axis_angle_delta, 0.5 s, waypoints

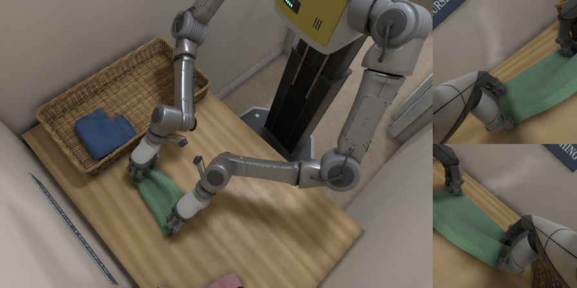R 694 -22 20, 8 1 -100, 98 16 8, 32, tips 15 27 134, 25 75 136, 7 75 135, -11 75 131. L 675 181 20, 7 0 -100, -99 -9 -7, 65, tips 14 -23 134, 25 -103 135, 7 -104 137, -12 -110 131. Base. Camera 809 440 1089, -31 -34 -89, -80 60 6

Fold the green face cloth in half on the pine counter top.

right position: 0.0 0.0 -0.1; rotation: 0.51 -0.86 0.02 0.5; gripper: 4.2; thumb: 0.0 0.0 0.0; index: -0.1 1.1 0.1; middle: 0.0 1.1 0.2; ring: 0.0 1.3 0.1
left position: 0.0 0.1 -0.1; rotation: 0.32 -0.94 0.12 0.7; gripper: 7.3; thumb: 0.0 0.0 0.0; index: 0.0 0.0 0.0; middle: 0.0 -1.5 -0.3; ring: 0.0 -0.9 -0.1
base: 0.0 0.0 -0.1
